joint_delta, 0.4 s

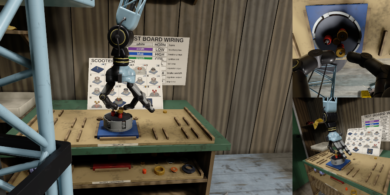R joints 31 63 21 125 71 -20 -12, 510 -80 117, 1 0 -100, 21 -98 0, 20, tips 0 -23 157, 30 119 162, 0 21 160, -30 123 159. Torso joints 799. Camera -281 -303 405, 95 15 -28, 16 -99 4

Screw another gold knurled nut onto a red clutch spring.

R380473378496360606167501t500500500i500504496m500499500r500502498
